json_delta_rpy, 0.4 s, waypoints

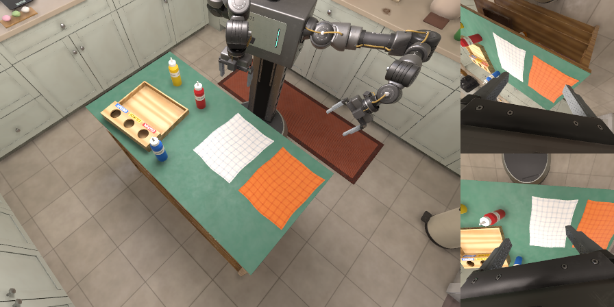R 456 20 331, 0 0 -100, 0 100 0, 110. L 385 470 223, 33 -53 -78, 28 85 -45, 110. Base. Camera 1132 336 1093, -41 -21 -89, -45 89 1

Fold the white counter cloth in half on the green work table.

{"right": {"position": {"x": 0.4, "y": -0.2, "z": 0.0}}, "left": {"position": {"x": 86.4, "y": -91.7, "z": 3.1}, "rotation": {"roll": -5.7, "pitch": -15.9, "yaw": -17.4}}}
